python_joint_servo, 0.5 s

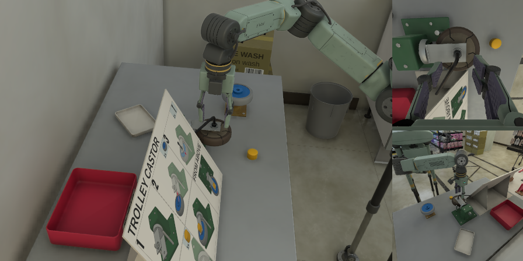R joints 29 116 -83 85 -64 98 149, 732 162 963, 0 1 -100, -100 -1 0, 55. Torso joints 562. Base. Camera 657 1069 1653, 10 -77 -63, -99 -16 3
arm.servo_j([0.512, 2.021, -1.446, 1.484, -1.121, 1.715, 2.595])
arm.gripper.move(0.055)
torso.move(0.562)
base.move(0.000, 0.000, 0.000)

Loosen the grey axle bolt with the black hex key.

arm.servo_j([0.526, 1.959, -1.383, 1.528, -1.175, 1.760, 2.029])
arm.gripper.move(0.003)
